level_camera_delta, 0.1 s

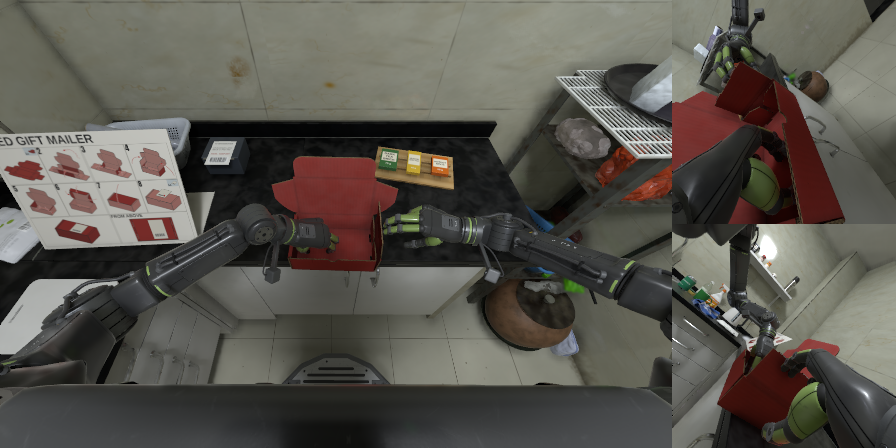R 153 526 330, -70 68 19, -69 -72 5, 76, tips 15 2 124, 24 93 125, 6 92 125, -10 40 67, -22 39 60. L -50 600 338, 1 97 25, -99 4 -13, 41, tips 16 -19 124, 24 -75 125, 6 -75 125, -10 -40 66, -21 -39 59. Base. Head 0 55. Camera 1412, 0 82 57, 100 0 0

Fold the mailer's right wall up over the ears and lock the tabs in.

R499499502503499498501t500500500i500501500m500500500r500500500l500500500 L500512499499501498486t504495500i500500500r500500500l500500500 B500500500
